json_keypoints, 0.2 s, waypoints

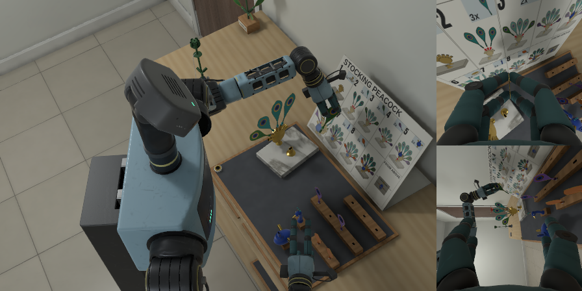R 327 61 216, 11 97 -20, 4 -21 -98, 112, tips 19 -66 131, 19 66 131, -19 66 131, -19 -66 131. L 448 511 214, 38 -11 -92, 8 -99 15, 0, tips 18 5 130, 19 -7 130, -19 -5 131, -19 8 131. Base. Camera 310 -729 1669, -12 61 -78, 99 2 -14
{"right": {"points": [313.8, -55.6, 240.0, 324.2, 74.9, 280.0, 329.6, 47.4, 151.3], "thumb": [18.6, -65.9, 131.1], "index": [18.6, 65.7, 131.2], "middle": [-18.6, 65.7, 131.2], "ring": [-18.6, -65.7, 131.2]}, "left": {"points": [402.6, 523.8, 323.9, 449.3, 501.2, 215.3, 447.6, 520.9, 212.3], "thumb": [18.4, 5.4, 130.4], "index": [18.6, -6.9, 130.3], "middle": [-18.6, -4.6, 131.2], "ring": [-18.6, 7.7, 130.9]}, "base": [0.0, 0.0, 0.000]}

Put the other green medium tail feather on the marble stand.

{"right": {"points": [313.7, -55.7, 240.1, 324.1, 74.8, 280.0, 329.5, 47.3, 151.3]}, "left": {"points": [391.7, 555.6, 328.4, 430.8, 541.8, 215.3, 425.2, 561.4, 212.8], "thumb": [18.4, -4.0, 126.0], "index": [18.6, 6.8, 123.2], "middle": [-18.6, 11.3, 123.2], "ring": [-18.6, -8.0, 123.3]}, "base": [0.1, 0.0, 0.000]}
